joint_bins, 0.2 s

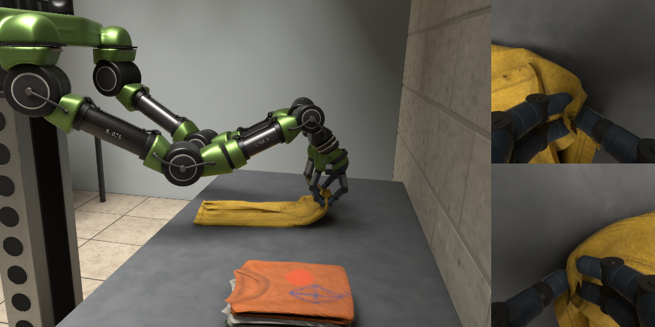R joints -15 54 61 -9 -78 -162, 776 -42 876, -4 5 -100, -100 5 4, 4, tips 0 -10 144, 12 11 145, -12 10 145. L joints -14 51 68 -13 -82 -156, 764 71 876, -2 -6 -100, 98 19 -3, 0, tips 0 9 143, 12 -9 145, -12 -8 145. Torso joints 439. Base. Camera 677 -1136 1268, -11 96 -26, 99 12 1

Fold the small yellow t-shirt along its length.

128 126 134 128 125 127 5 128 128 128 128 128 128 128 127 128 128 127 132 128 125 127 0 128 128 128 128 128 128 128 128 128 128 128 128 128
